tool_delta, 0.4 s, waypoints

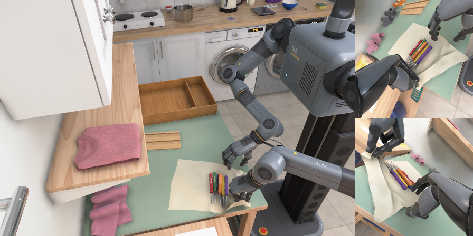R 208 837 680, -20 98 -6, -95 -21 -25, 47, tips 17 15 123, 26 78 125, 6 79 125, -15 79 121. L 209 814 507, 25 96 -10, 89 -27 -36, 0, tips 14 -39 124, 24 -49 125, 6 -51 127, -14 -42 56. Base. Camera 1699, -3 64 77, 100 5 0

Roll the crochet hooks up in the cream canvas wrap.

R513499492509499503504t500498500i500502500m500501500r500501500 L500500500t504480493i499510496m500511494r500500501 B500500500
